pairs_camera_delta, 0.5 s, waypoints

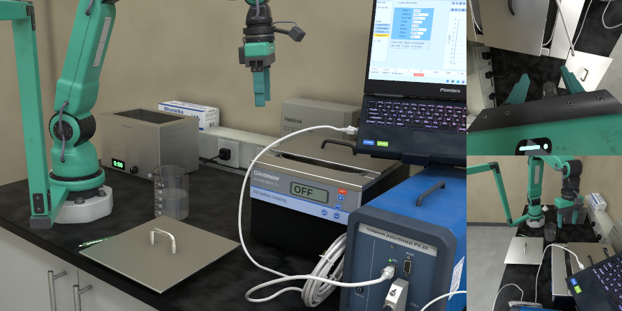R 65 -126 1051, 7 96 27, -23 27 -93, 63. Camera 493, 3 -96 -28

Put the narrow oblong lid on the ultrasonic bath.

position x=+115 y=+18 z=+50 rotation rx=+3.1 ry=+25.1 rz=-0.6 grip=-15
